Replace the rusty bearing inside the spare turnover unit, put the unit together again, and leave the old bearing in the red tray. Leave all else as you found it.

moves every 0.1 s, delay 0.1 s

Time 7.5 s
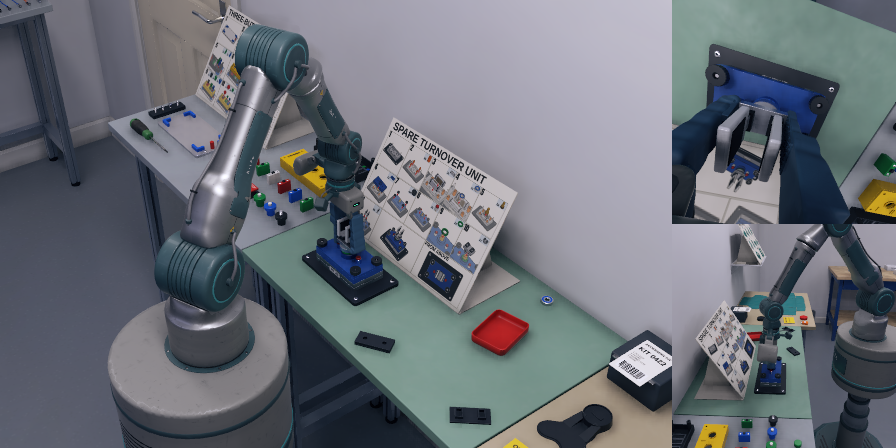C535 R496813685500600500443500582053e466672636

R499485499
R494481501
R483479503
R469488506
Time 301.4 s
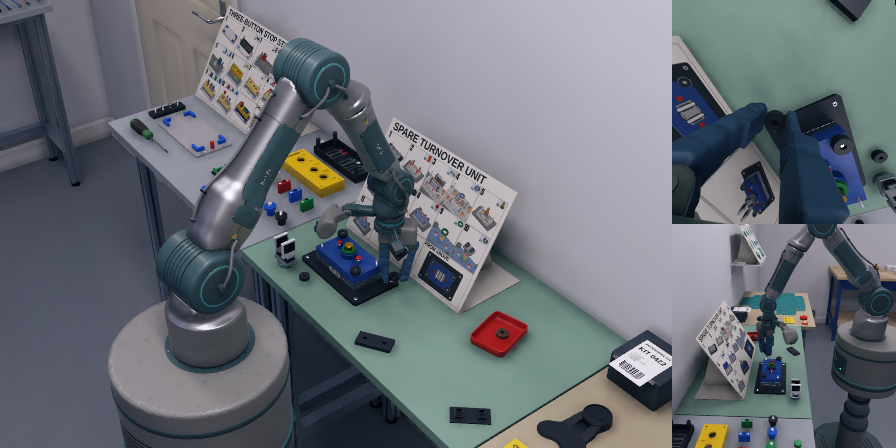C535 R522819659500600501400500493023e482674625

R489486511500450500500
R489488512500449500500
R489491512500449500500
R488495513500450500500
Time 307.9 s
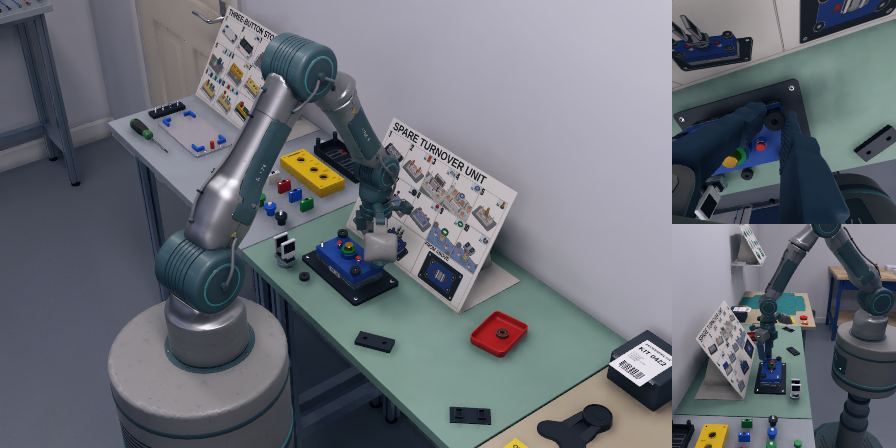C535 R515818667501600500482500402023e478674629

R494499503501560500500
R495499504501560501500
R496499505501559500500
R497499505501559500500
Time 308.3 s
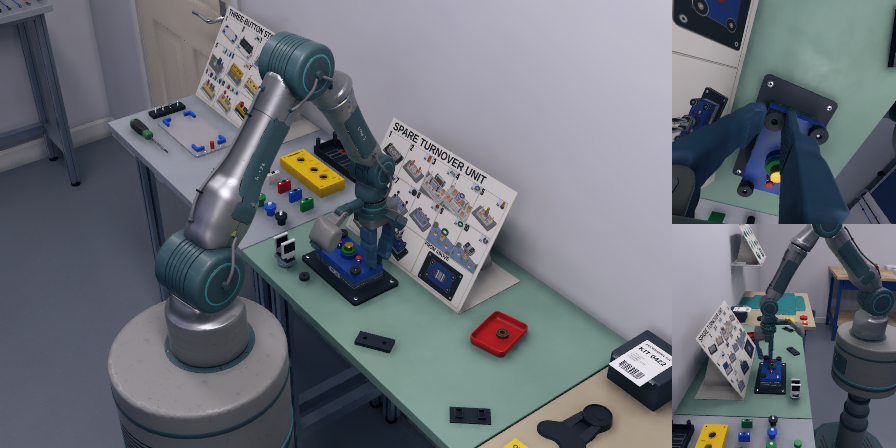C535 R513818669500600499411500453023e477674630

R498499505501560500500
R499499505501560499500
R500499504501559499500
R502499504501559499500
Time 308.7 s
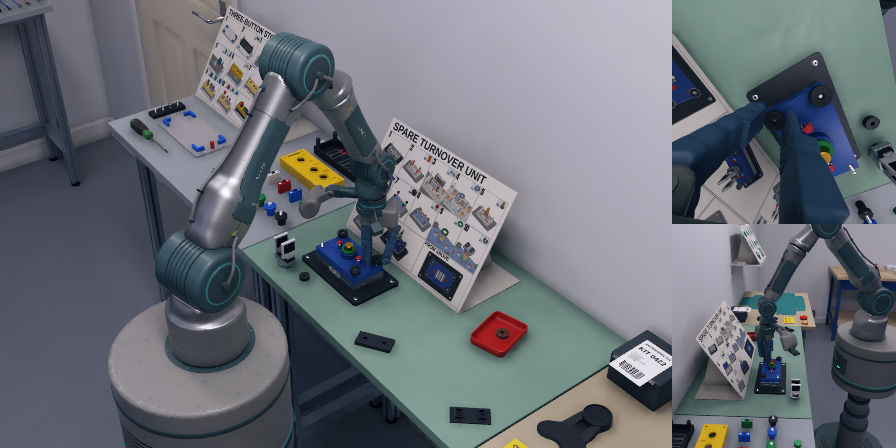C535 R513818671499600499408500540023e477675631

R502499503500560499500
R503499502500560498500
R503499501500556498500
R501499500499535499500
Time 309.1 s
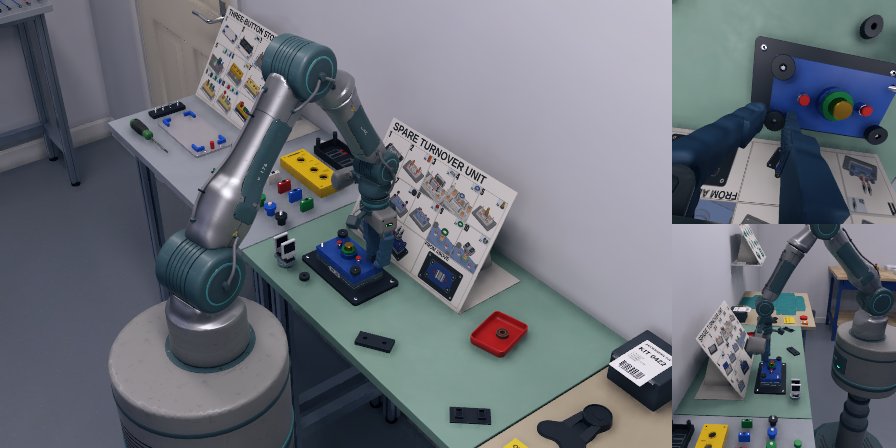C535 R515818673499600501473499596023e478676631

hold
R497499499499502499500
hold
R497499499
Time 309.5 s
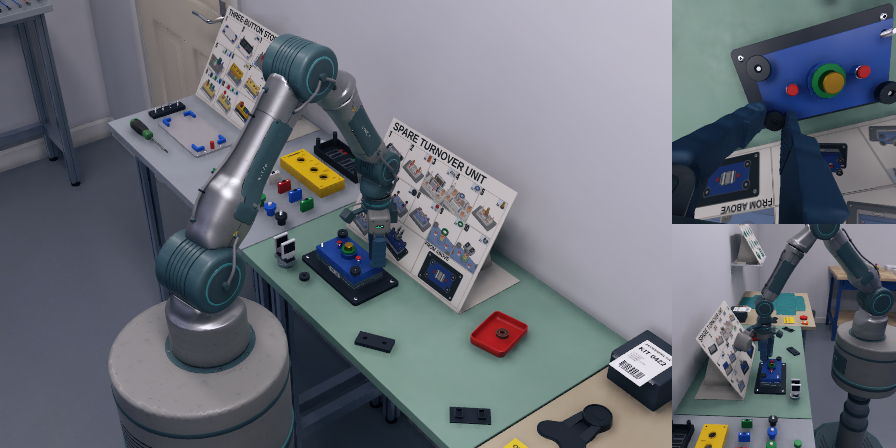C535 R516818673500600501494499600023e478676631

R497499499499499500510
R497499500499499500505
R497499501499496500500
R496497500500475500500
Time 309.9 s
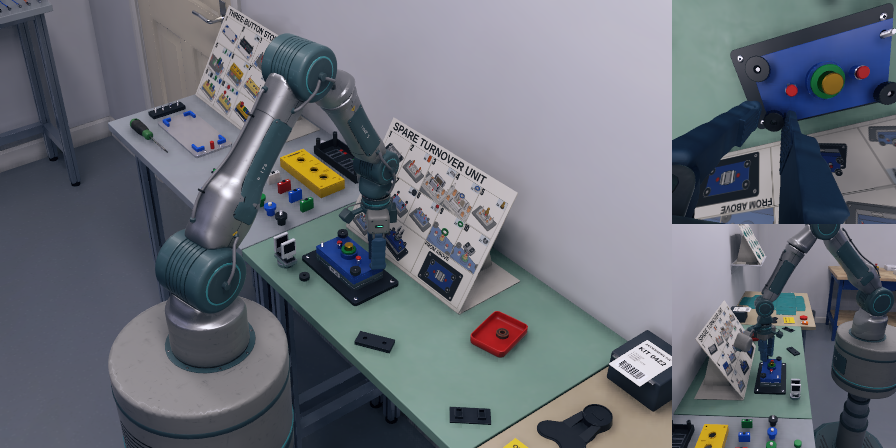C535 R515818673500600500493500600033e478676632

R494496499500452500500
R493495497500442500500
R493496495500440501500
R495496493500440501500
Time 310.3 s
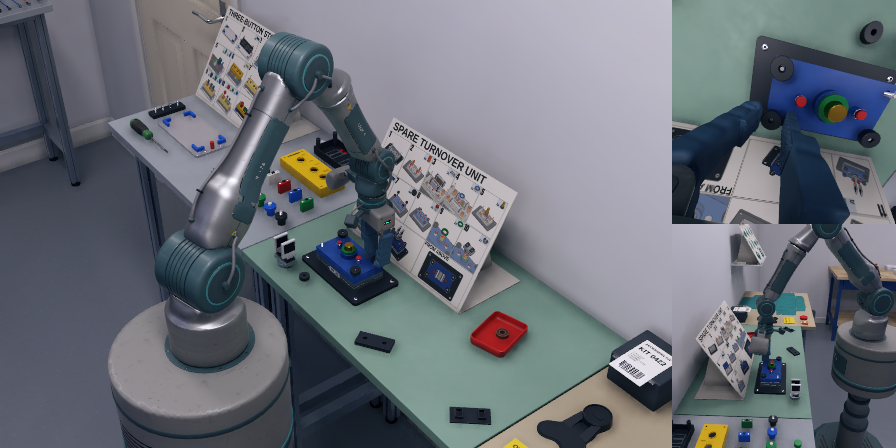C535 R513817673501600500431500572028e476674631

R497496492500441500500
R498497492500441500500
R499498492499440500500
R501499492499440500500
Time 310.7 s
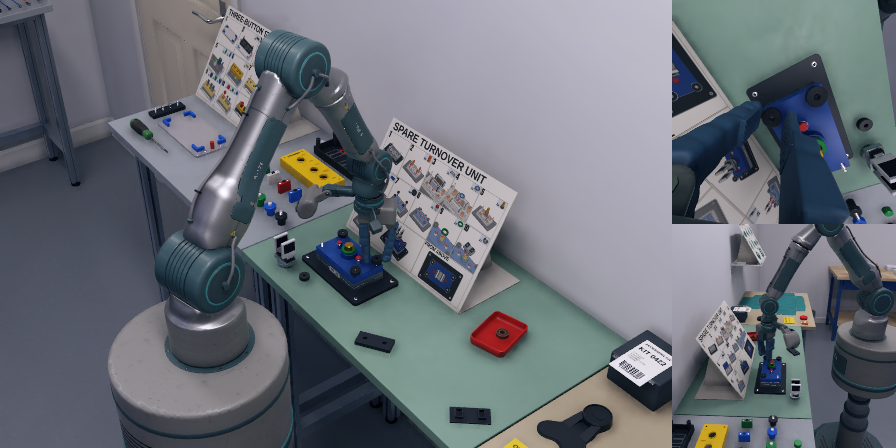C535 R512816670500600501400500491028e475673629

R503499492500441501500
R504500493500441501500
R505501495500440500500
R506502497500440499500
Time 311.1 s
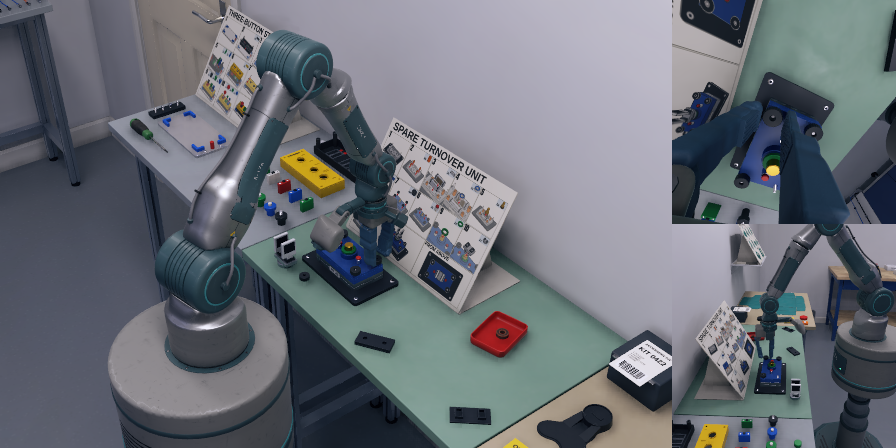C535 R514816667499600501445500417028e477673628

R507503498500441499500
R506503500500441499500
R505502502500444500500
R503500501500465500500
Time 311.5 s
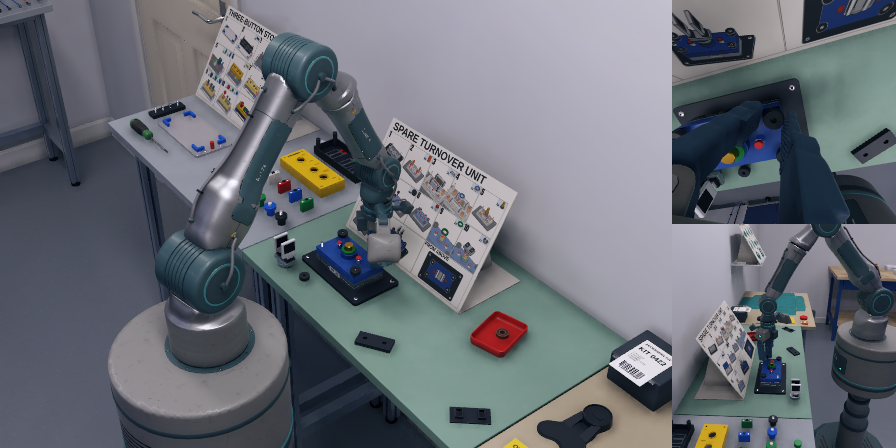C535 R517818667500600500530500405028e479675628

R501499500500488499500
hold
hold
hold
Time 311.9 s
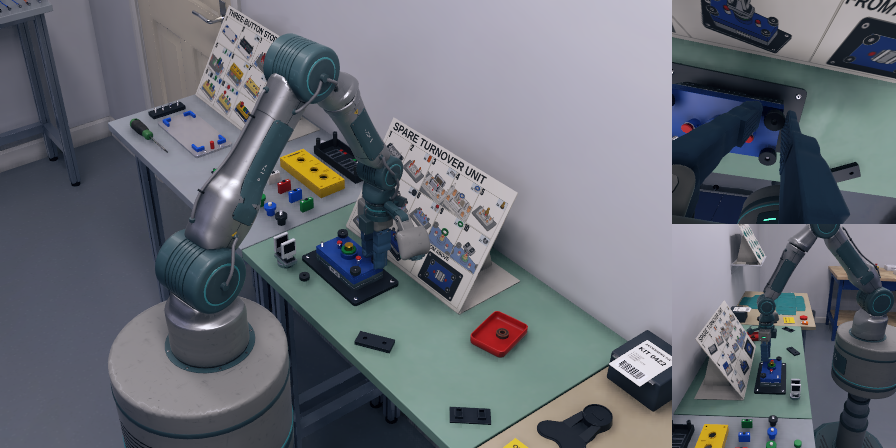C535 R517818667500600500549500413028e479675629

hold
R499499500500500500471
R499499500500504500500
R497499500500525500500
R494499499500547500500
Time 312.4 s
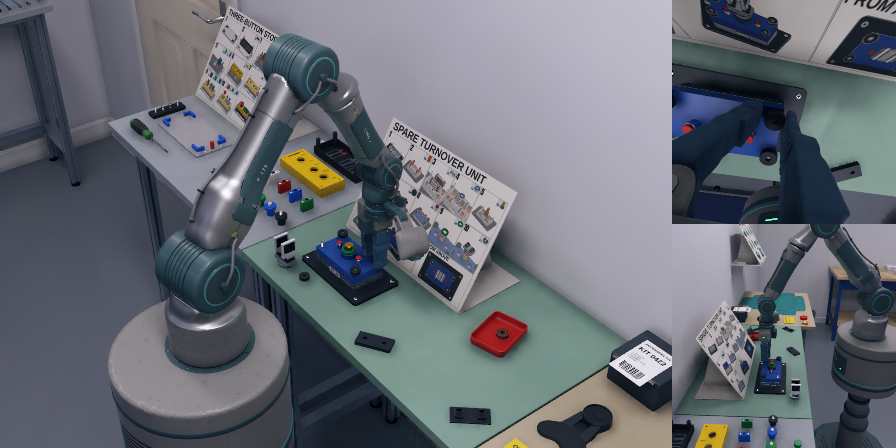C535 R517818667500600500543500410024e479675629

R493499500500558500500
R493499501500560500500
R493499502500560500500
R494499503501560500500
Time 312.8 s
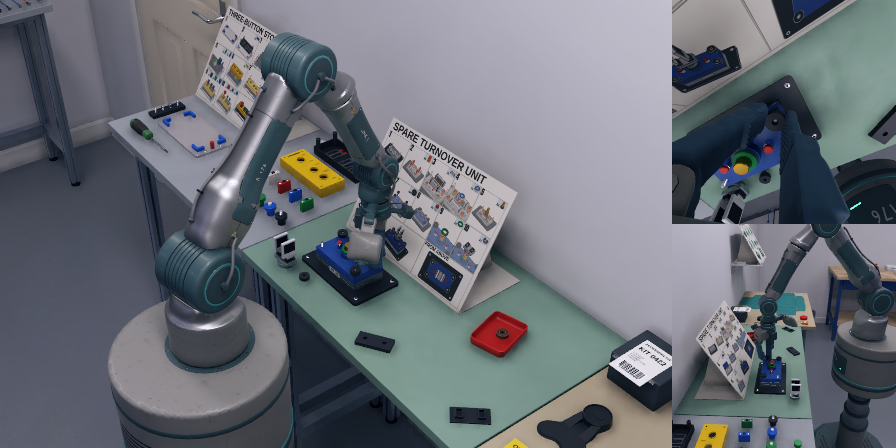C535 R515818667500600499460500408022e478674629

R495499504501559500500
R495499504501559500500
R496499505501559500500
R497499505501560500500
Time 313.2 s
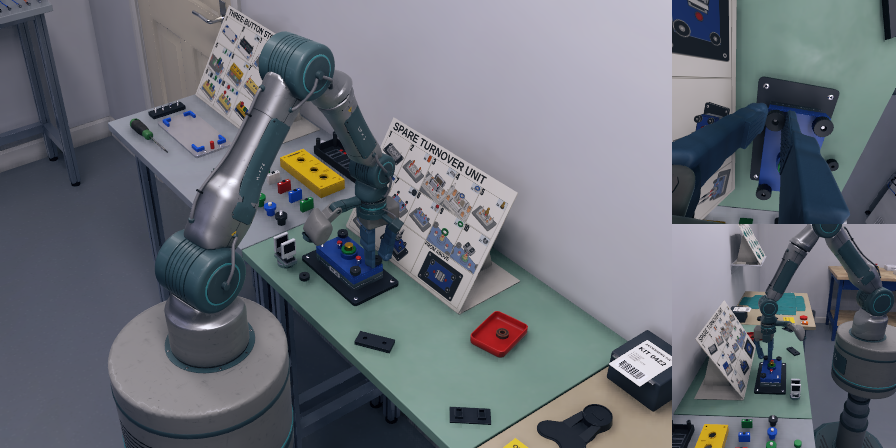C535 R513818669500600499403500474022e477674630

R499499505501560500500
R500499504501559500500
R501499504500559500500
R502499503500560499500
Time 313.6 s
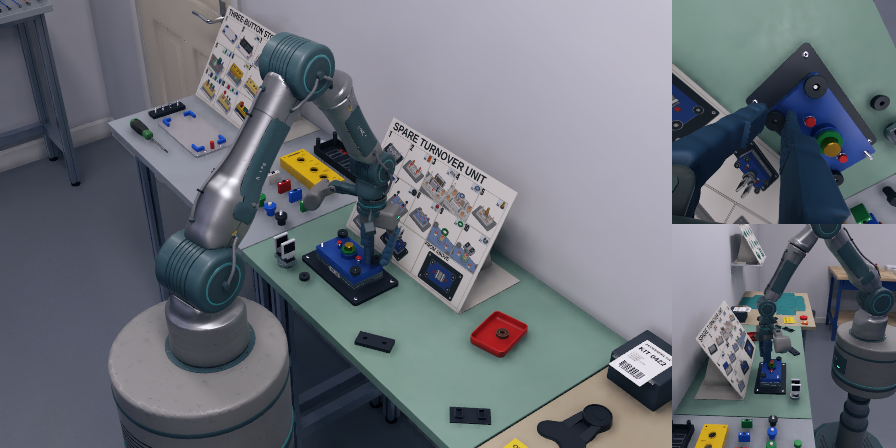C535 R514818672500600500419500559022e477675631

R502499502500560499500
R502499501500556499500
R501499500500535499500
R498499500500513499500
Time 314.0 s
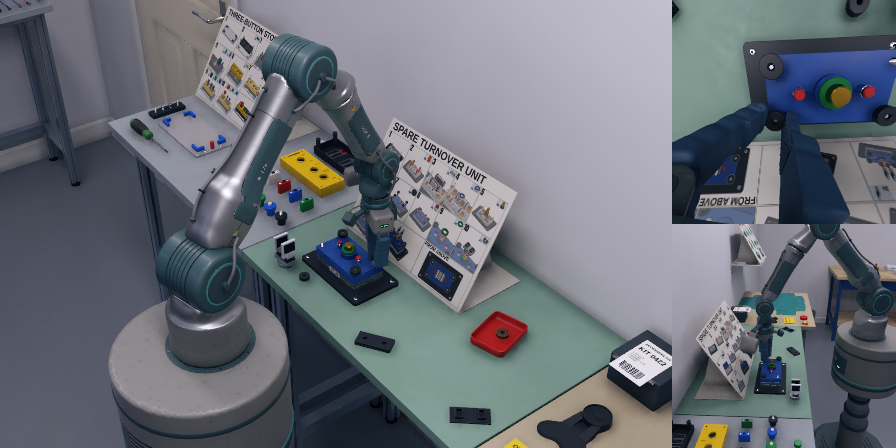C535 R516818673500600500489500599022e478676631

hold
hold
R497499501500500500510
R497499501500496500507
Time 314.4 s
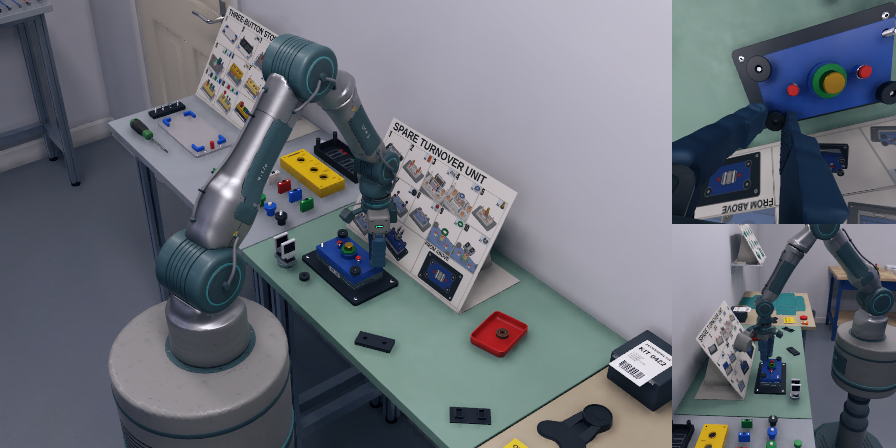C535 R516818673500600500494500600022e478676631

R494498501500475500500
R492496500500452501500
R493495498501441501500
R494495495501440501500
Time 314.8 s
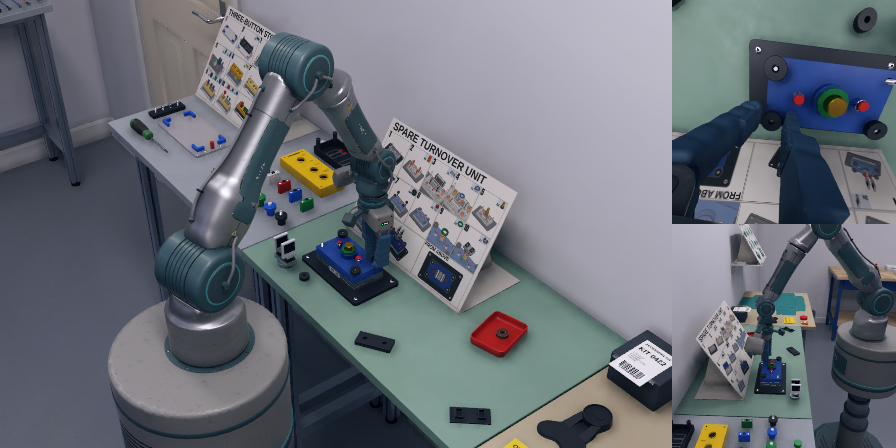C535 R513817673500600500439500579029e476675631

R495496493500441500500
R497496493500440500500
R498497492500440500500
R499498491500441500500
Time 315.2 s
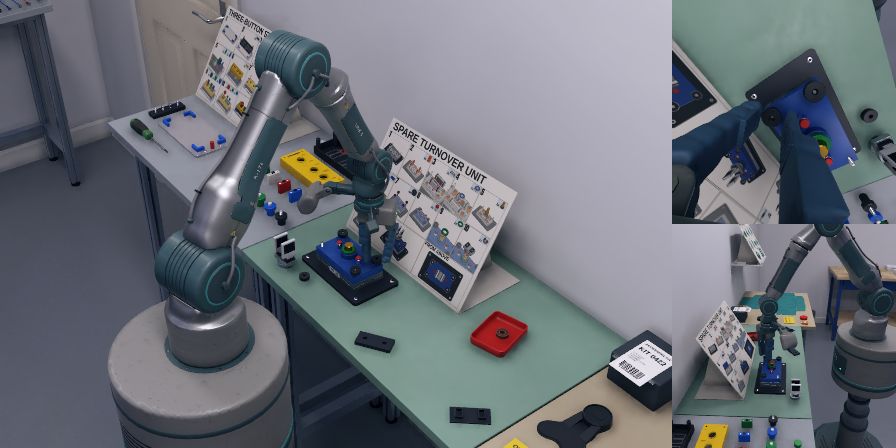C535 R512816670500600501400500502029e475673629

R501499492499441500500
R503499493499440500500
R504500494499440500500
R505502494500441500500
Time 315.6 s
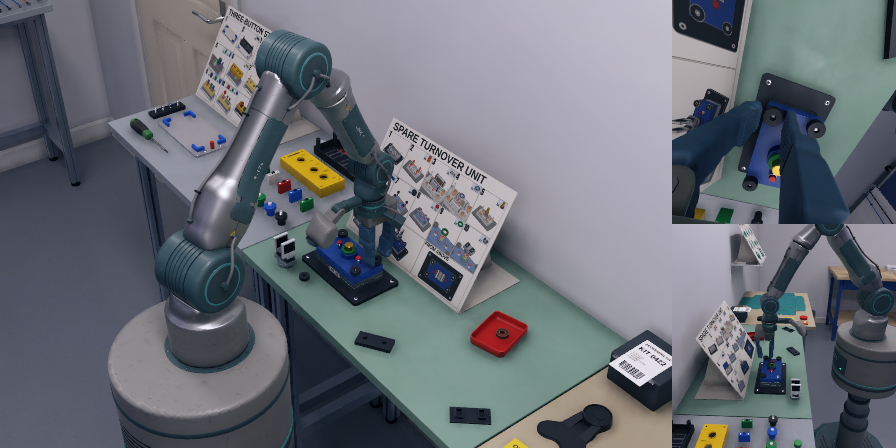C535 R513816667500600500436500423029e476673628

R506503496500441500500
R507502498500440500500
R506502500500440500500
R505502502500445500500
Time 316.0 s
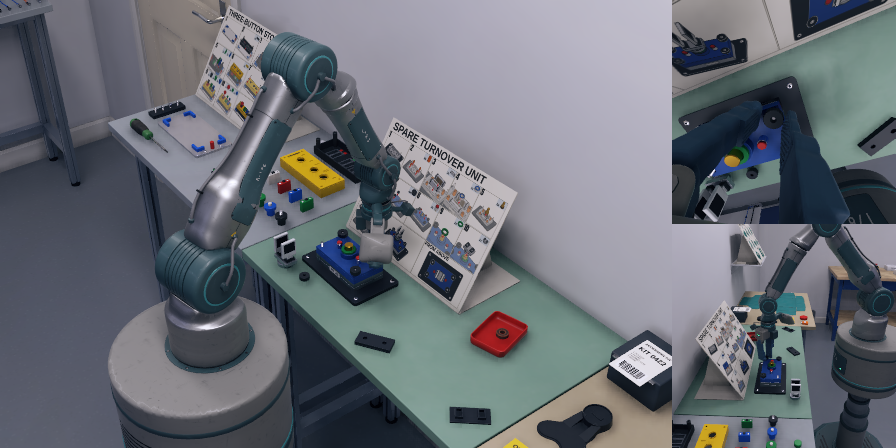C535 R516817667499600500520500402029e479674628

R503501502500465499500
hold
hold
R499499500
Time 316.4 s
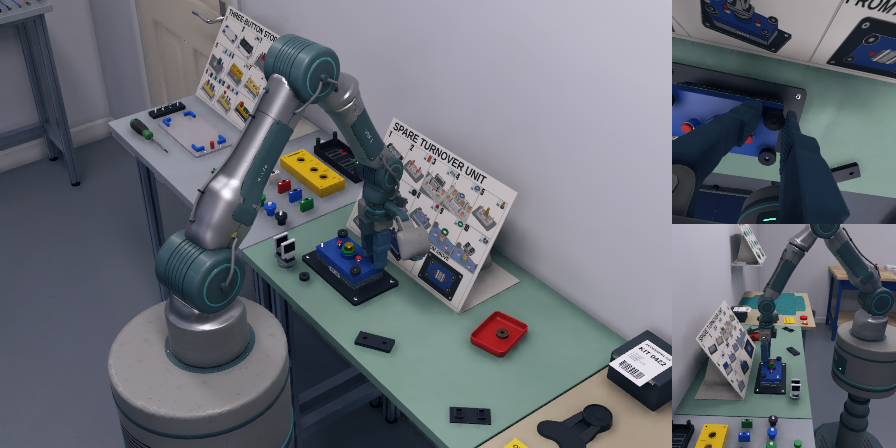C535 R517818667500600500549500413029e479675629

R499499500500500500471
R499499500500500500500
R498499501500505500500
R496499500500525500500
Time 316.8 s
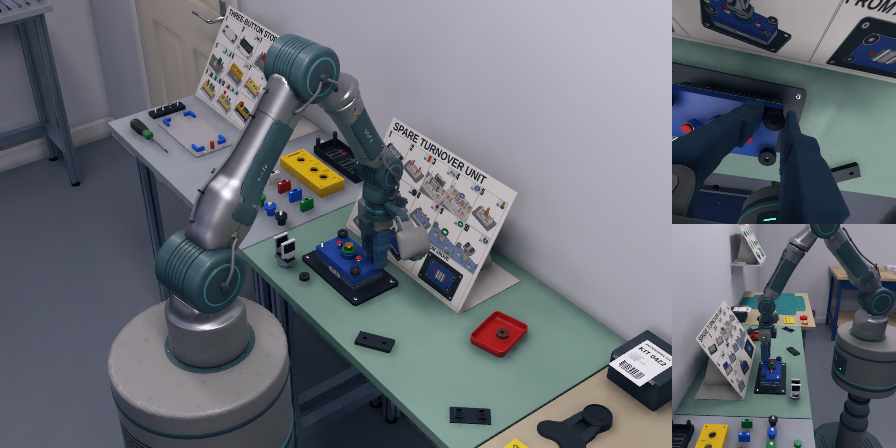C535 R517818667500600500547500412024e479675629

R494499500500547500500
R493499500501559500500
R493499501501561500500
R493499502501561500500
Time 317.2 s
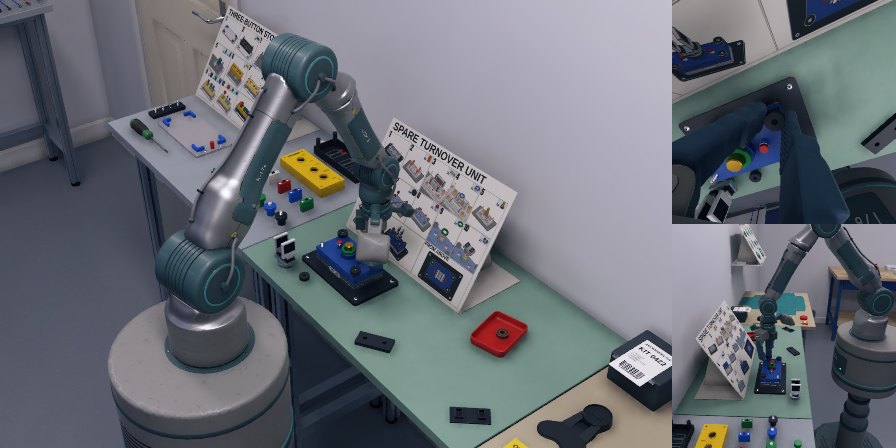C535 R515818667500600499471500404023e478674629

R494499503501560500500
R495499504501559500500
R496499505501559500500
R497499505501559500500
